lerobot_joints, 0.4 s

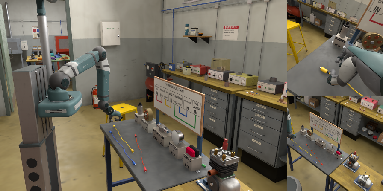R joints -50 61 123 -46 35, 339 379 835, -15 35 -92, 92 39 -1, 17, tips 17 24 107, 17 69 107, 6 44 74. Torso joints 762. Base. Camera 479 -1338 1521, 5 96 -27, 100 -5 0
{"j1.pos": -49.8, "j2.pos": 60.6, "j3.pos": 123.4, "j4.pos": -46.3, "j5.pos": 34.8, "grip.pos": 18, "thumb_x.pos": 16.8, "thumb_y.pos": 24.5, "thumb_z.pos": 106.5, "index_x.pos": 17.0, "index_y.pos": 69.2, "index_z.pos": 107.5, "middle_x.pos": 6.1, "middle_y.pos": 43.5, "middle_z.pos": 74.1, "t1.pos": 761.7, "forward.pos": 0.0, "left.pos": 0.0, "turn_left.pos": 0.0}

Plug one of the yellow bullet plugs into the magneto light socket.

{"j1.pos": -49.7, "j2.pos": 58.9, "j3.pos": 124.6, "j4.pos": -45.7, "j5.pos": 34.7, "grip.pos": 18, "thumb_x.pos": 16.8, "thumb_y.pos": 23.5, "thumb_z.pos": 105.7, "index_x.pos": 16.3, "index_y.pos": 69.3, "index_z.pos": 107.3, "middle_x.pos": 6.1, "middle_y.pos": 43.6, "middle_z.pos": 73.6, "t1.pos": 726.0, "forward.pos": -0.1, "left.pos": 0.0, "turn_left.pos": 0.0}
